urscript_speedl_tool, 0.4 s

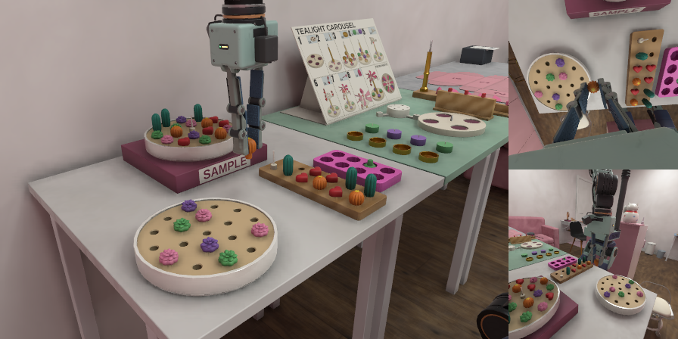R -15 231 633, 1 100 -1, 61 0 79, 25. Camera 377, -1 41 91, 100 2 0

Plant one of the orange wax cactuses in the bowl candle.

speedl(in_tool([-0.017, -0.248, 0.038, 0.00, -0.01, 0.68]), a=5)
rq_move(220)
